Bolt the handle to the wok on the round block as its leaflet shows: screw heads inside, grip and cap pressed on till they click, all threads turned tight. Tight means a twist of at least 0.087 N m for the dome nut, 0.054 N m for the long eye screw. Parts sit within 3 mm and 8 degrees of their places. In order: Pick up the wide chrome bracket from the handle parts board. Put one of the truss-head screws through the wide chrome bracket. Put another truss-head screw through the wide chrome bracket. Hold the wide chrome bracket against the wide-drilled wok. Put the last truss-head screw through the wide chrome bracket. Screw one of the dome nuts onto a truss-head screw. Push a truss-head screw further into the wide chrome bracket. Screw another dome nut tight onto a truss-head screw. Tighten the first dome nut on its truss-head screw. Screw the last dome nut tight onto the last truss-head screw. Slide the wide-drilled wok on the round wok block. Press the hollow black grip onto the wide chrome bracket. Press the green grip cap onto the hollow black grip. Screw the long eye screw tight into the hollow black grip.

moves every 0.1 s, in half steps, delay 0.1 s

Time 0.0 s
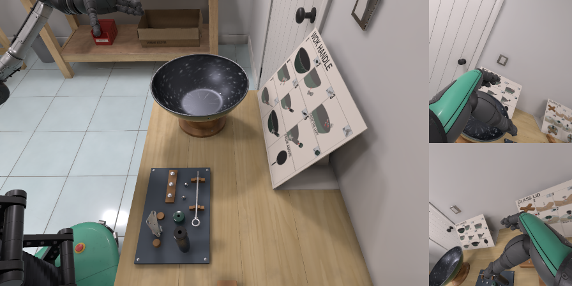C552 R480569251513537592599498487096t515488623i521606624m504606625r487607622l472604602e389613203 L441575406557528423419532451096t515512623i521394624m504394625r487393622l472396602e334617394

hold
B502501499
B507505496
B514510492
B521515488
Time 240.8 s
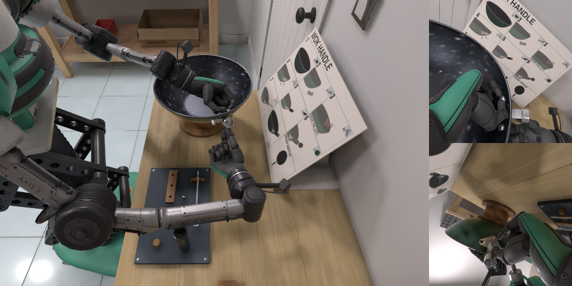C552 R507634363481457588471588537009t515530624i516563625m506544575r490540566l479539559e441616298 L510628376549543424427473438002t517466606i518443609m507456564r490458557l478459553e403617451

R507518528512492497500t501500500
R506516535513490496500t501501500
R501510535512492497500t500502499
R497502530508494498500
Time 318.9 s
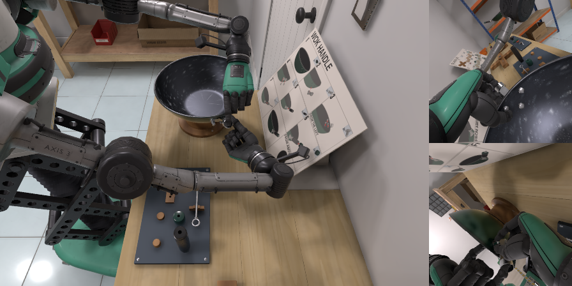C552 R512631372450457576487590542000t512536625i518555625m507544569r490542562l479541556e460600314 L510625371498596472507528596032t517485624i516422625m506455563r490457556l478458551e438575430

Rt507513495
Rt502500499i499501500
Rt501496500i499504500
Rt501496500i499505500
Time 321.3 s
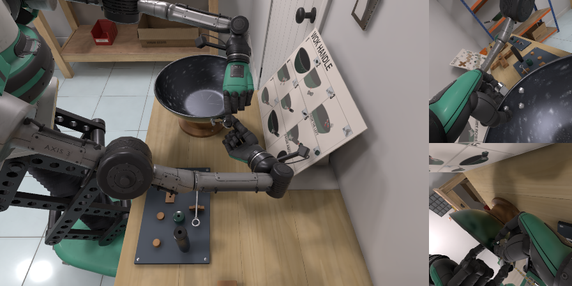C552 R512631372450457576487590542002t512534625i518557626m507544569r490542562l479541556e460600314 L510625371498596472507528596032t517485624i516422625m506455563r490457556l478458551e438575430

Rt496499500i504501500
Rt494502500i506498500
Rt493505500i506496500
Rt497506499i504495499
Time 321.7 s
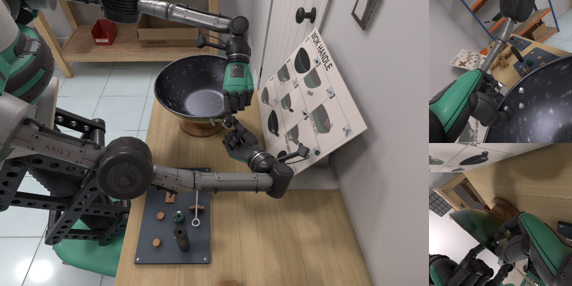C552 R512631372450457576487590542002t506534625i525557626m507544569r490542562l479541556e460600314 L510625371498596472507528596032t517485624i516422625m506455563r490457556l478458551e438575430

Rt502508499i499493498
Rt507511498i496489497
Rt510511498i495488496
Rt511507499i496492498
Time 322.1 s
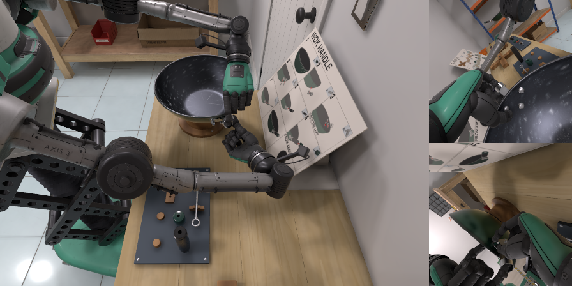C552 R512631372450457576487590542000t507540624i524551625m507544569r490542562l479541556e460600314 L510625371498596472507528596032t517485624i516422625m506455563r490457556l478458551e438575430

Rt510506499
Ri497493497
hold
Ri498492497
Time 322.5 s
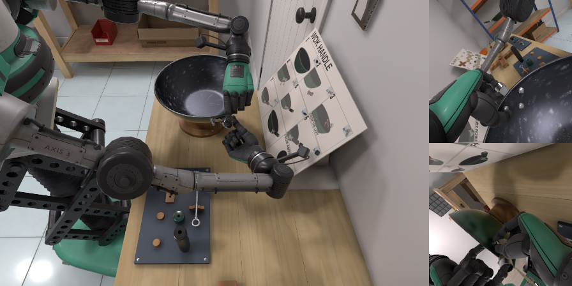C552 R512631372451457576487590542000t510537625i522554626m507544569r490542562l479541556e460600314 L510625371498596472507528596032t517485624i516422625m506455563r490457556l478458551e438575430

hold
Rt507509498
hold
hold
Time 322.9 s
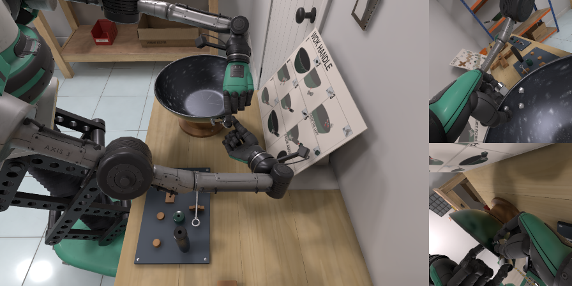C552 R512631372450457576487590542000t511537625i522554626m507544569r490542562l479541556e460600314 L510625371498596472507528596032t517485624i516422625m506455563r490457556l478458551e438575430

Rt503510497i499490496
Rt498504499i501496498
Rt494499499i504501499
Rt495498499i503503499
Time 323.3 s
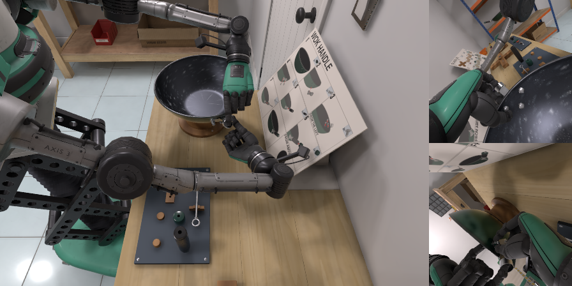C552 R512631372450457576487590542000t508537625i523554625m507544569r490542562l479541556e460600314 L510625371498596472507528596032t517485624i516422625m506455563r490457556l478458551e438575430

Rt499496500i499504500
R500500500t504495500i495505500
Rt508495500i493504500
Rt499500500i501500500
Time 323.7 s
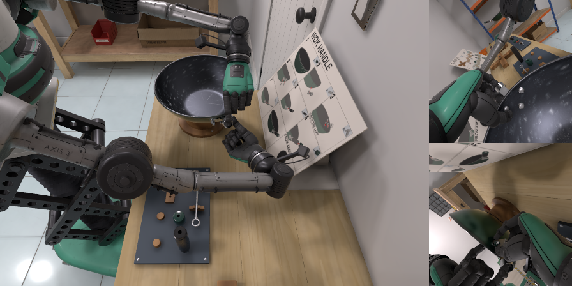C552 R512631372450457576487590542004t510533625i520559625m507544569r490542562l479541556e460600314 L510625371498596472507528596032t517485624i516422625m506455563r490457556l478458551e438575430

Rt500501500i501500500m500500502r500500501l500499501
Rt503500500i498502501m500499505r500500502l500500502
Rt506499500i493503500l500500502
Ri495502500m499500504r500500502l500500502
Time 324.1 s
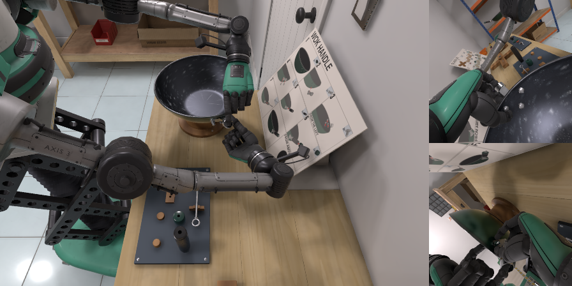C552 R512631372450457576487590542004t512533625i519560626m507544572r490541563l479540557e460600314 L510625371498596472507528596032t517485624i516422625m506455563r490457556l478458551e438575430

hold
Rr500499501l500499501
Rr500499501
hold
hold
hold
hold
hold
hold
Lt498480496
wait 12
Rt500505500i500497500
Rt500506500i500495500
Rt500506500
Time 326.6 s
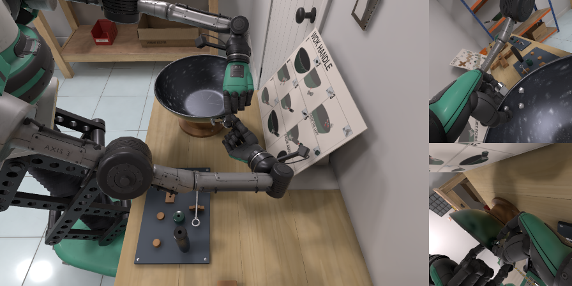C552 R512631372450457576487590542004t515534625i516560625m506544575r490540566l478539559e460600314 L510625371498596472507528596032t517485624i516422625m506455563r490457556l478458551e438575430

Rt500501499i500495500
Rt501505498i501497499
Rt501509497i501493497m500500498r500500499l501500499
Rt501512497i501492497m501500497r500500497l501500497
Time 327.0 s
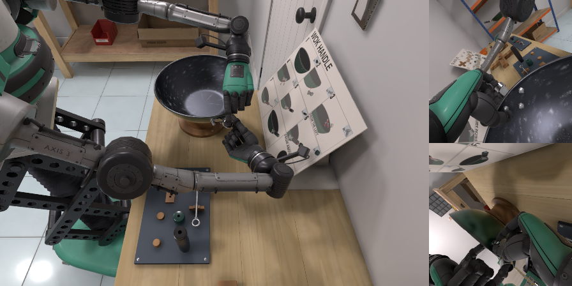C552 R512631372450457576487590542001t515535625i516558626m506544575r490540566l478539559e460600314 L510625371498596472507528596032t517485624i516422625m506455563r490457556l478458551e438575430

Rt501511497
Ri501493498m500500497r500500497 Lt499480497
Rm500500497r500500497l500500498
Rm500500497l500500498
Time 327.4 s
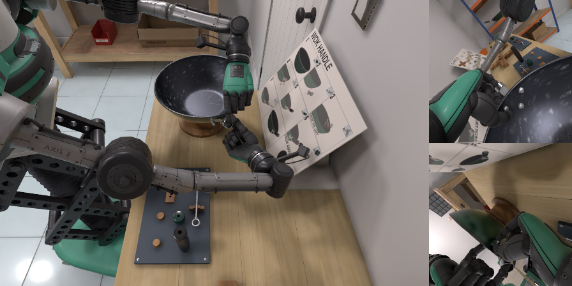C552 R512631372450457576487590542000t515536625i516557625m507544571r490540563l479540557e460600314 L510625371498596472507528596032t517485624i516422625m506455563r490457556l478458551e438575430

Ri501492497m500500497r500500497l501501498 Lt499480496
Rm500500497r500500497l501501498
Rt501511497m500500497l500501498
Rm500500497r500501498l500500498
